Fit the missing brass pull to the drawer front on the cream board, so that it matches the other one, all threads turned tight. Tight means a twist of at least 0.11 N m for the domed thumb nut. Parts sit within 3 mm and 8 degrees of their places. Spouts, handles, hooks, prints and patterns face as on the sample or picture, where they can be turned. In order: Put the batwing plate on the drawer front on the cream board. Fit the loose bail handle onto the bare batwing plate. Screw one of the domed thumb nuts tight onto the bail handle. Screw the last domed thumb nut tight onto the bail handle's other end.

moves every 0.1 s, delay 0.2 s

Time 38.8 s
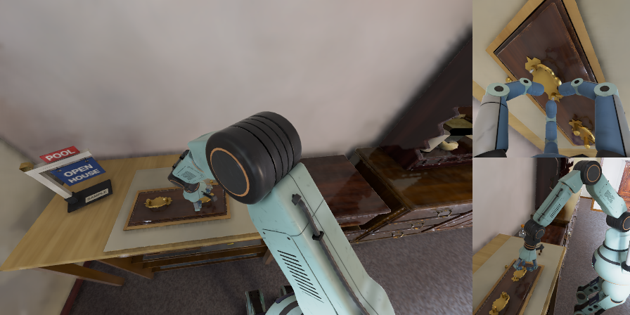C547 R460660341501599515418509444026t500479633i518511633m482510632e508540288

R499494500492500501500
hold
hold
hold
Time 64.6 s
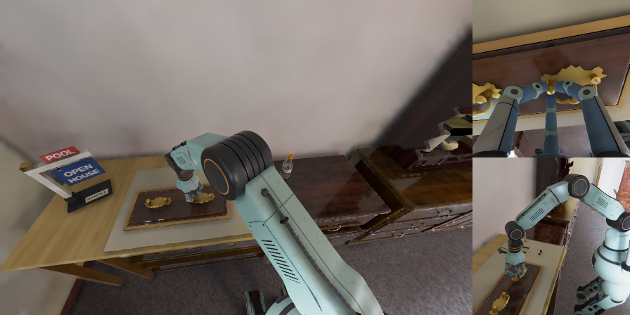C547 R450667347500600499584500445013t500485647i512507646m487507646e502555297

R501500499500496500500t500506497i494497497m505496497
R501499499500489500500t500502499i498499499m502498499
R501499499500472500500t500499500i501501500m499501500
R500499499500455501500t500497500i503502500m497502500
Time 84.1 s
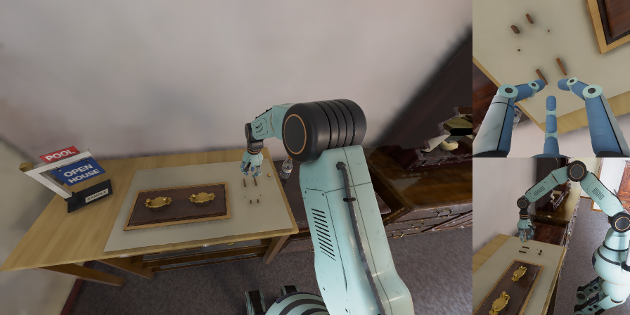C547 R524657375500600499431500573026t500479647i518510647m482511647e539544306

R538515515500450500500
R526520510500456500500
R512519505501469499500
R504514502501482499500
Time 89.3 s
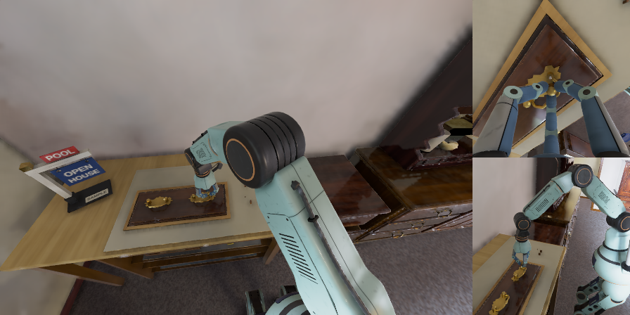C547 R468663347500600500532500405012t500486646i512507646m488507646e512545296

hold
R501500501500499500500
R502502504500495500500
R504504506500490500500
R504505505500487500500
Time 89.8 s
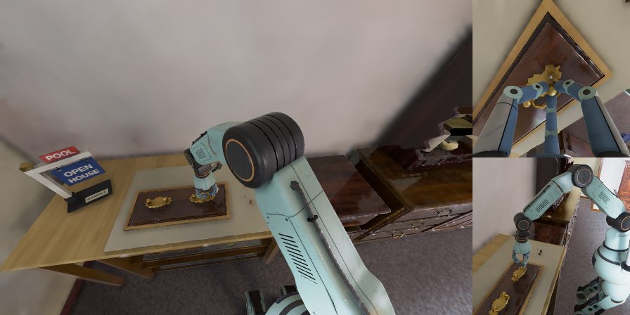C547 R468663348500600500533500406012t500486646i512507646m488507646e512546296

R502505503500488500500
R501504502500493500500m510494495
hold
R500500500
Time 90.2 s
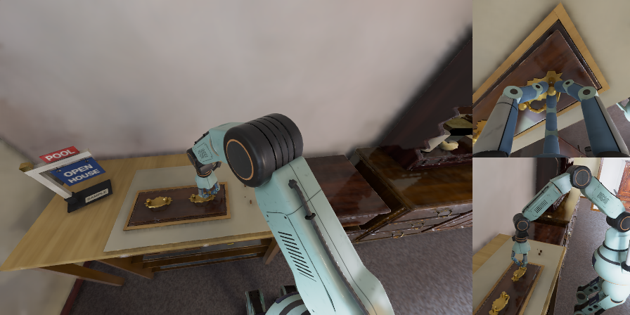C547 R469665350500600500549500413012t500486646i512507646m488507646e512547298

hold
hold
R499500499
R499501499
R500503499
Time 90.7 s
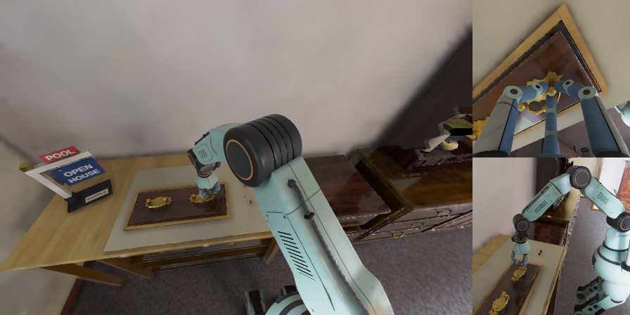C547 R470666350500600500549500413012t500486646i512507646m487507646e512547298

R500504500
R500505500
R500505500
R500505500
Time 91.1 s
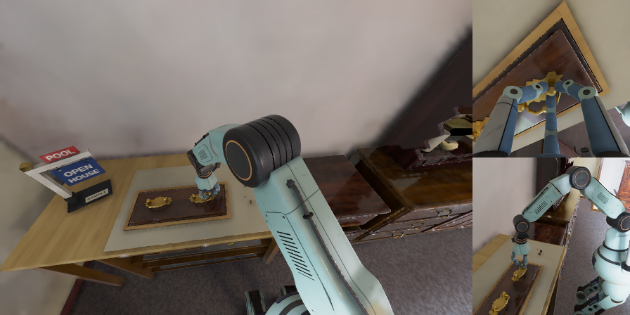C547 R469667349500600500549500413012t500486646i512507646m487507646e511548298

R500499500
hold
hold
hold
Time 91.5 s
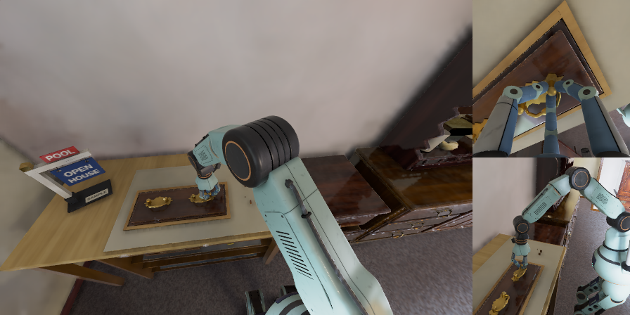C547 R470668349500600500549500413012t500486646i513507647m488506646e511548298

Rt500507497m511496495
hold
R499500500500502500500
R499500500501521500500m509497496
R499500500501543500500t500506497i490495494
R500500500500554500500m508496496
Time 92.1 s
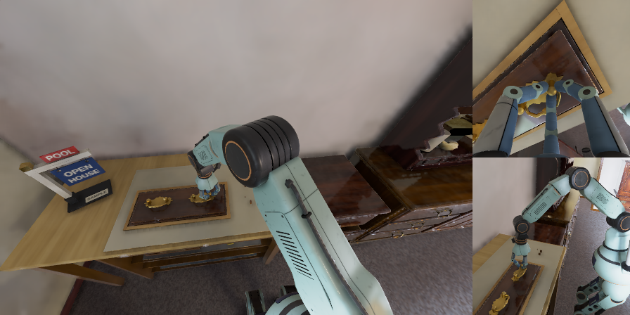C547 R469668349500600500538500407012t500486646i513507647m488507646e511548298

R500500499500555500500
R500500499500555500500t500505498i490496495m507496497
R500499499500555500500m507497497
R499499500500556500500
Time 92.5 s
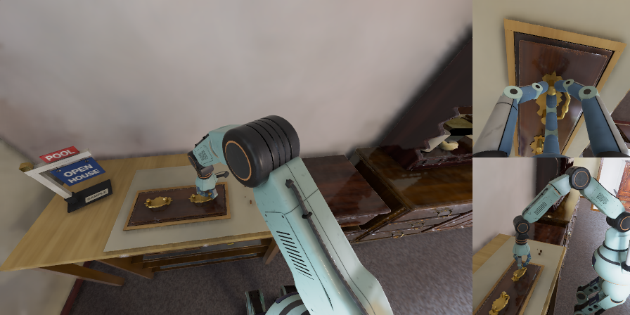C547 R469668349500600500467500406012t500486646i513507646m488507646e511548298

R499500500500556500500
R499500499500556500500
R499500499500556500500
R499500499500556500500
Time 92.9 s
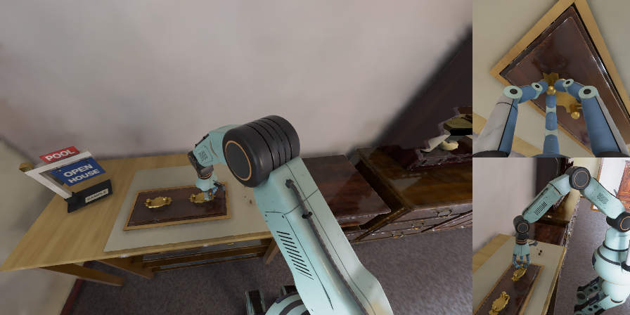C547 R469668349500600501404500472013t500485646i513506646m488506646e511548298

R499500499500556500500
R499499500500555500500
R499499500500555500500
R499500500500556500500
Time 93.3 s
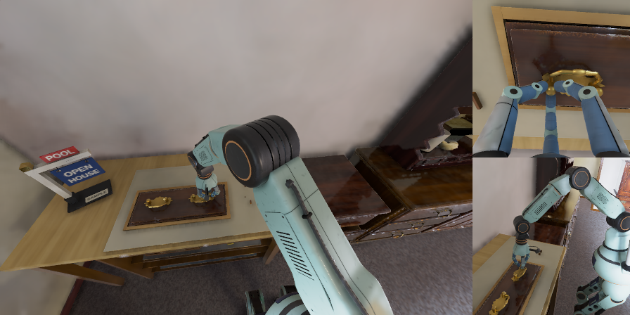C547 R469668349500600501415500553013t500485647i512507646m487506647e511548298

R499500500500555500500
R499500500500556500500
R499500500500556500500
R499500500501556500500
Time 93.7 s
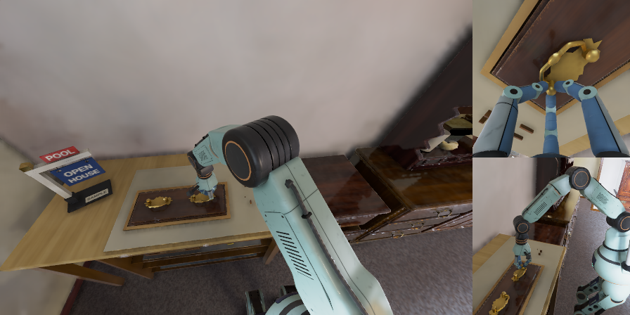C547 R470668349501600500483500598013t500486646i512507646m487507647e511548298

R499500500501556500500
R499499500501555501500
R499499500500556501500
R499499500500555500500
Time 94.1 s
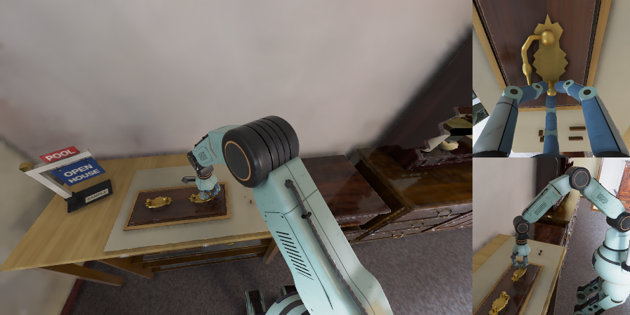C547 R469668349500600500563500578013t500486646i512508646m487507647e511548298

R499499500500555500500
R500499500501555500500
R500499500501556500500
R500499500500556500500
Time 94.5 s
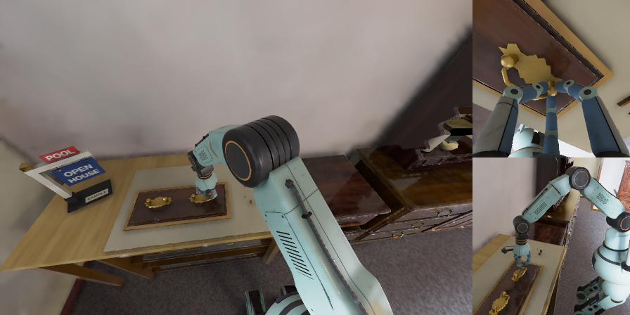C547 R469668349500600500600500506013t500487646i513508646m487508647e511548298

R500499500500553500500
R500499500500535500500
hold
hold
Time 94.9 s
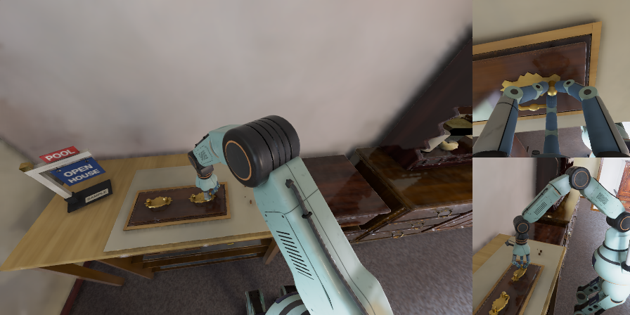C547 R469668349500600500579500438013t500486646i513508646m488508647e512548298

R500499500500500499500
hold
hold
R500498499500496500500t500504498i493496497m507497497
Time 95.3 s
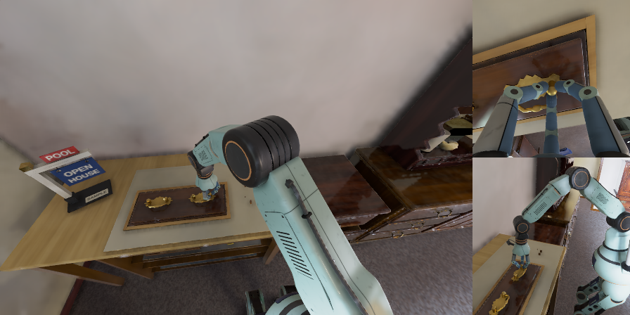C547 R469668349500600500578500437013t500486646i513508646m488508647e511548298

R501497499500489500500t500501499i497499499m503499499
R501496499500472500500t500499500i501500500m499501500
R501497500500455500500t500498500i502502500m497502500
R500498500500447501500t500498500
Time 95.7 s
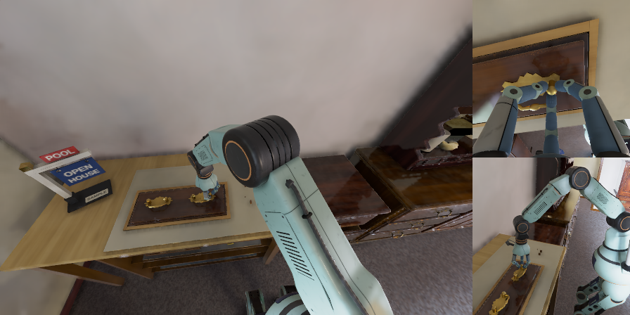C547 R470667349500600500589500455015t500485647i514508647m487508647e512548298

R500499500500446501500
R500500500500446500500i501500500
R500501500500447500500t500499500m499500500
R500500500499445500500
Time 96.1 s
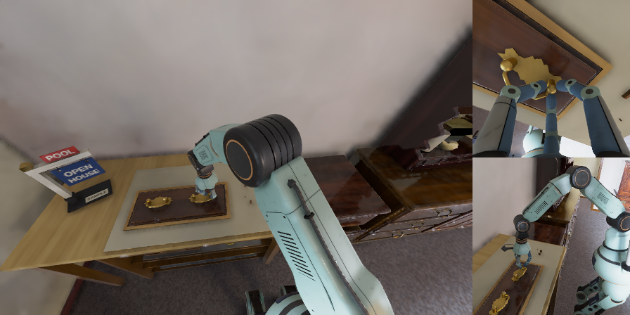C547 R470666349500600501594500533020t500483647i516510647m485509647e512547298

R500500500499445500500
R500500500500447500500
R500500500500447500500
R500500500500446500500
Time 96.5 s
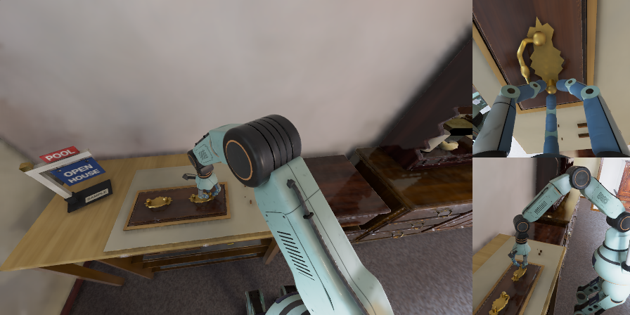C547 R470667349500600500540500592020t500482647i516509647m484509647e512547298

R500500500500446500500
R500500500500445500500
R500500500499445500500
R500500500499447500500
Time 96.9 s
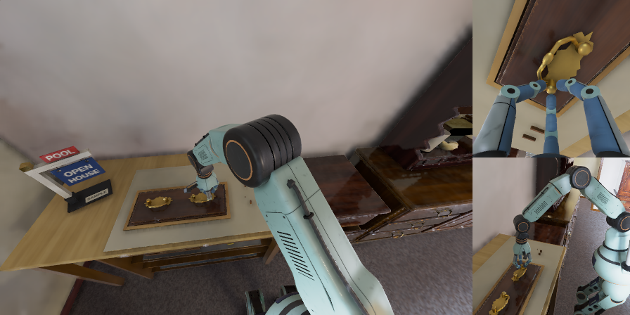C547 R470667349500600501459500591021t500482647i516509647m484509647e512547298

R500500500500447500500
R500500500500446500500
R500500500500445500500
R500500500500446500500
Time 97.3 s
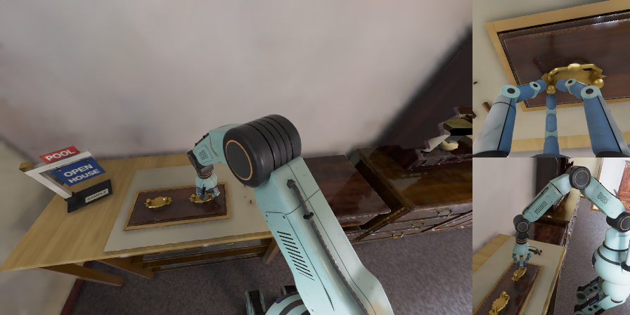C547 R470667349500600500406500533021t500482647i516509647m484509647e512547298

R500500500500446500500
R500500500500446500500
R500500500499446500500
R500500500499446500500
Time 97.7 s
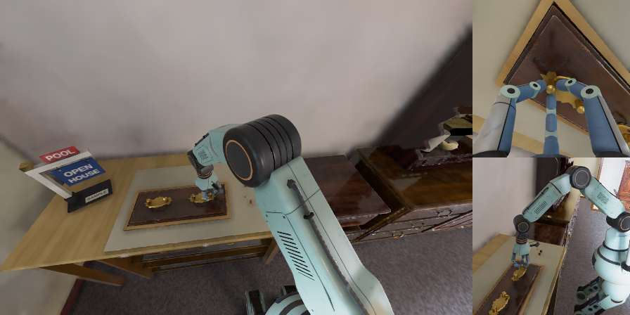C547 R470667349500600501407500462021t500482647i516509647m484509647e512547298

R500500500500446500500
R500500500500446500500
R500500500500446500500
R500501500500446500500
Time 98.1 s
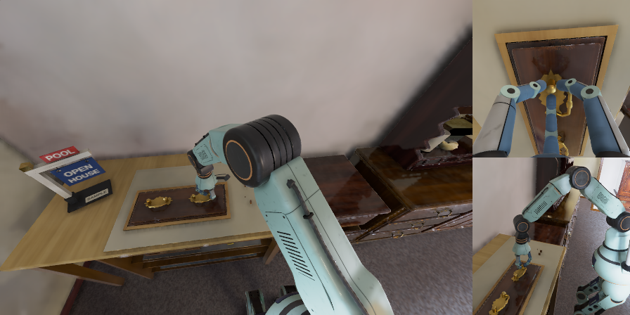C547 R470667349500600500474500403021t500482647i516509647m484509647e512548298

R500501500500449500500t500505500i495497500m505497500
R500502500500463500500
R500502500500483501500t500505500i495497500m505497500
R500501500500514500500t500502499i497498498m503498498
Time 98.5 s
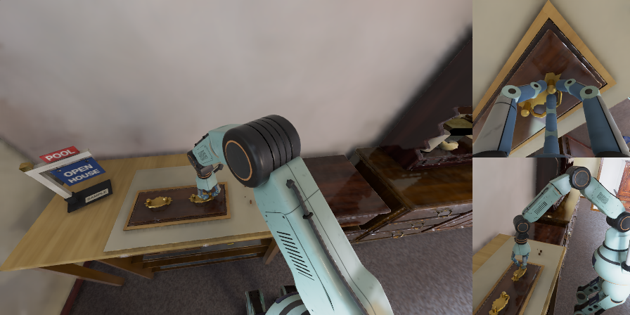C547 R470667349501600501544500410015t500485647i514508647m487508647e511548298

R500501500500542500500t500505497i493495495m507496496
R500502500500555500500t500507496i491494494m509495494
R500501500500557500500m508495495
R500500500500556500500i491495496
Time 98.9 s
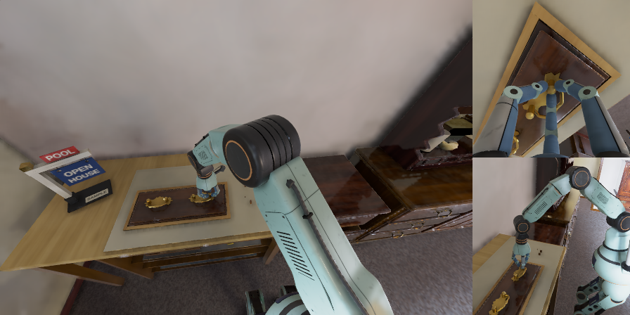C547 R470667349500600501509501400013t500485647i513507647m488507647e512548298

R500500500500555500500
R500500500500556500500
R500500499500556500500
R500500499500555500500
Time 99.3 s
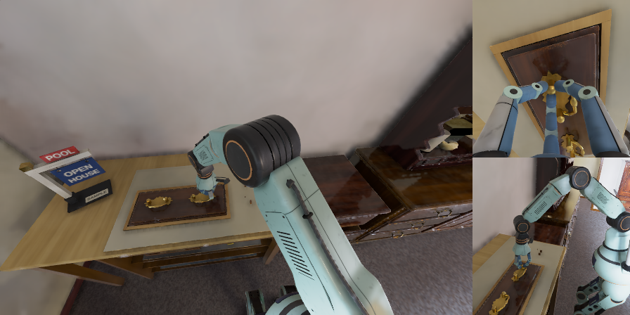C547 R470667349500600500423500436013t500485646i513507647m488507646e512548298

R500500500500555500500
R500500500500556500500
R500500500500557500500
R500500500500555500500
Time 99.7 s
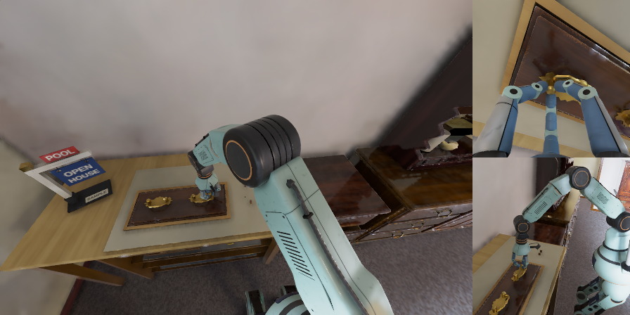C547 R470667349500600500400500504013t500485646i512507647m487507646e512548298

R500500500500556500500
R500500499500555500500
R500500499500556500500
R500500500500556500500
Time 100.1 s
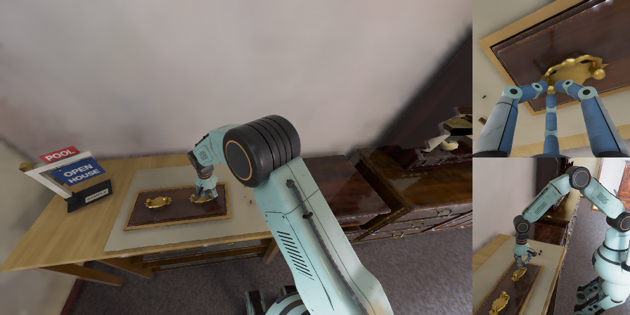C547 R470667349500600500445500584013t500485646i512507647m487507646e512548298

R500500500500555500500
R500500500500555500500
R500500500500556500500
R500500499500556500500
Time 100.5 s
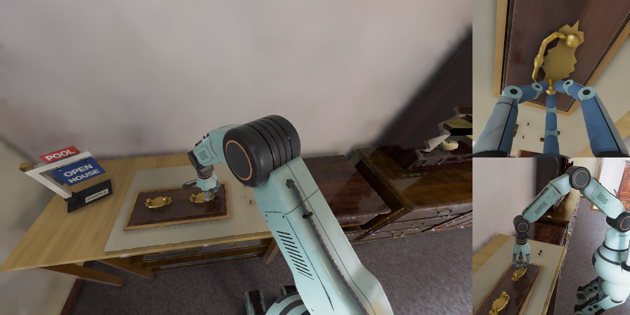C547 R470667349500600500525500597013t500486646i512507647m487507646e512548298

R500500499501555500500
R500500500500556499500
R500500500500556499500
R500500500500556500500
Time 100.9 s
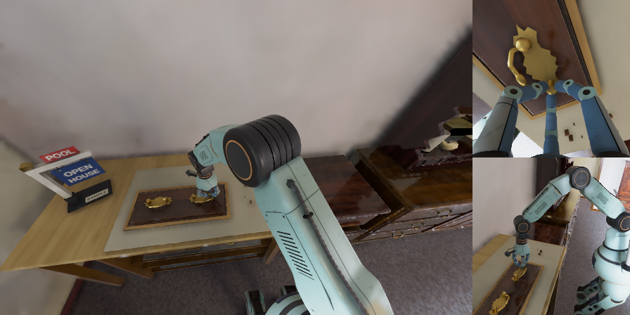C547 R470667349500600500589500545013t500486646i513507647m487507646e512548298

R500500500501556500500
R500500500501555500500
R500500499500552500500
R500500500500532500500
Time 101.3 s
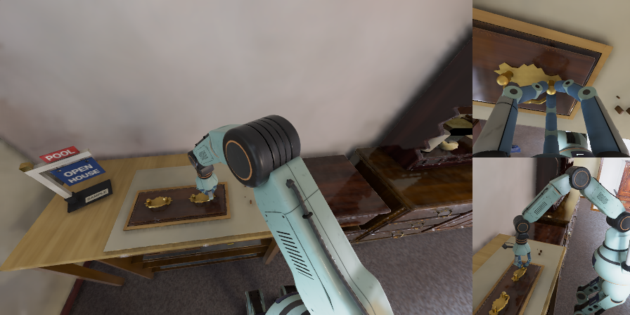C547 R470667349500600500596500473013t500486646i513507647m487507646e512548298

R500500500500512500500
hold
hold
R500499500500495500500t500505498i493496496m506496497
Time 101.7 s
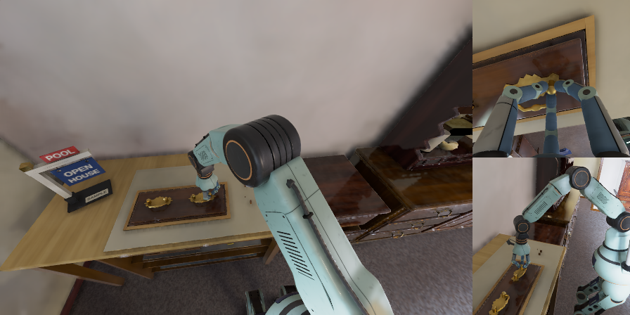C547 R470667349500600500578500437013t500485646i513507647m488507646e512548298

R500498500500488500500t500502499i498499499m502499499
R500498500500472500500t500499500i501500500m499501500
R500498500500455500500t500497500i503501500m497502500
R500498500500447500500
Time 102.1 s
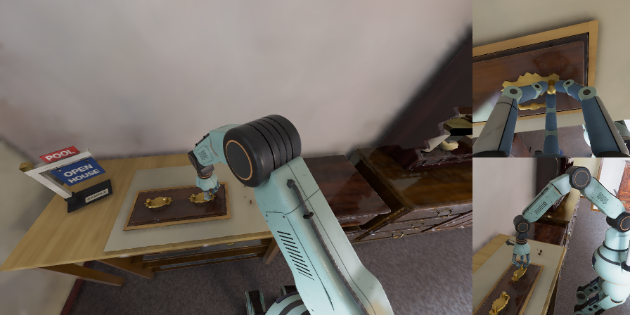C547 R470667349500600500590500456015t500484647i513508647m487507647e512547298

R500499500500446500500m499501500
R500500500500446500500i501501500m499501500
R500501500500446500500
R500500500499446500500
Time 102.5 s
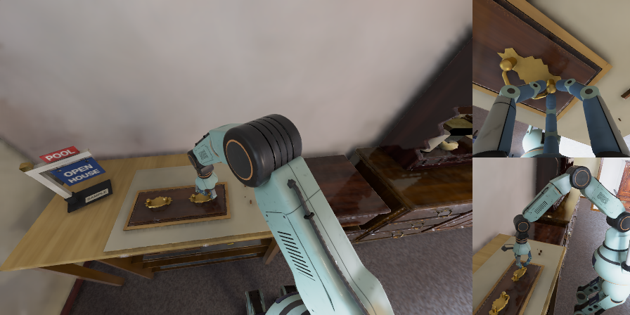C547 R470666349500600501597500524020t500482647i516509647m485509646e512547298

R500500500499447500500
R500500500500447500500
R500500500500446500500
R500500500500445500500
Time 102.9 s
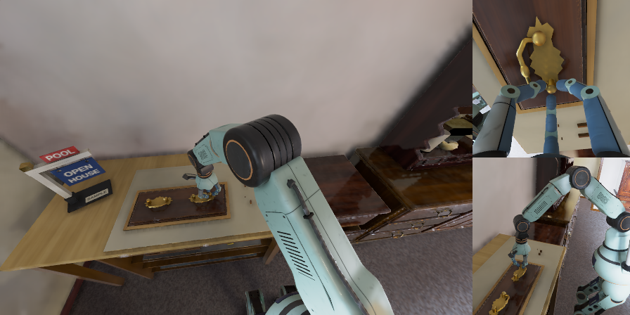C547 R470667349500600500540500592020t500482646i516509647m484509646e512547298

R500500500500446500500
R500500500499446500500
R500500500499446500500
R500500500500446500500
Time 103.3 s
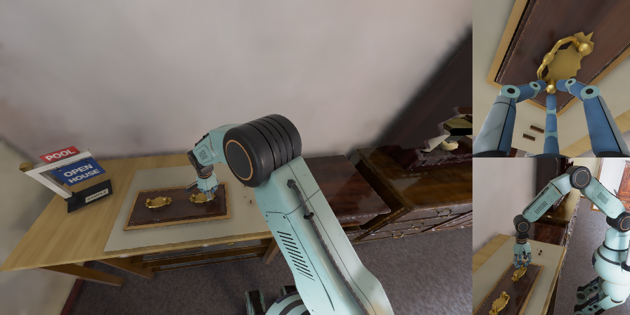C547 R470666349500600500460500591020t500482646i516509647m484509646e512547298

R500500500500445500500
R500500500500445500500
R500500500500447500500
R500500500499447500500
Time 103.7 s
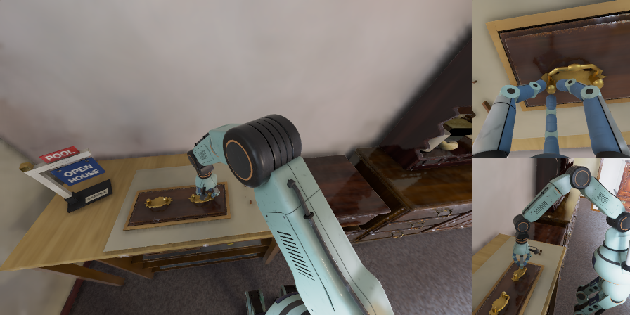C547 R470667349500600500405500532020t500482646i516509647m484509646e512547298

R500500500499446500500
R500500500500446500500
R500500500500446500500
R500500500500446500500
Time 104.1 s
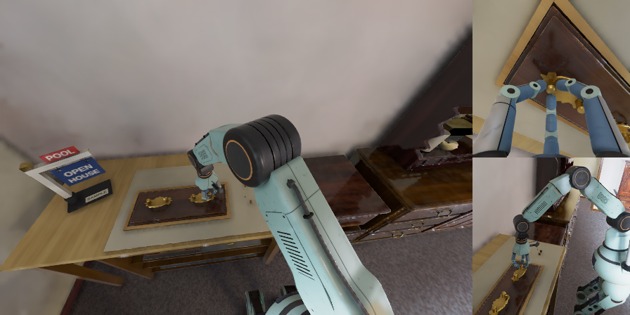C547 R470667349500600500411500453020t500482646i516509647m484509646e512547298

R500500500500446500500
R500500500500446500500
R500500500500445500500
R500501500499445500500
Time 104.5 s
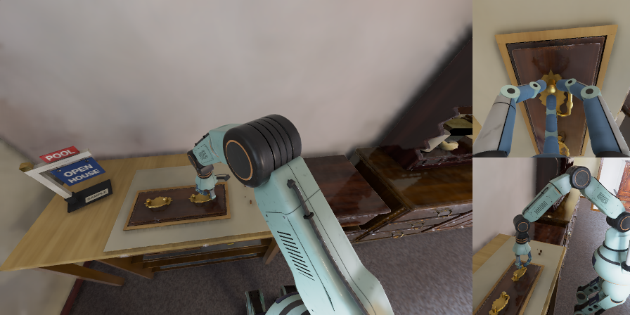C547 R470667349500600500473501404020t500482646i516509647m484509646e512547298

R500502500499449500500t500505500i495497500m504498500
R500502500500463501500
R500501500500483501500t500505500i495497499m504497500
R500501500500514500500t500499500i499499499m502499500
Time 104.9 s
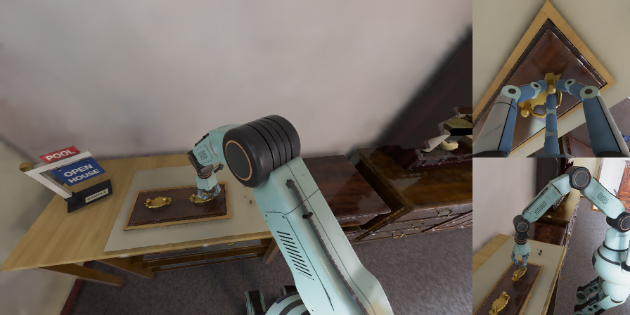C547 R470667349500600500543500410015t500485647i513508647m486508647e512548298

R500501499500541499500t500504498i494496497m504497498
R500501499500553500500t500508496i490494495m508495495
R500501500500556500500i490495495
R500501500500556500500
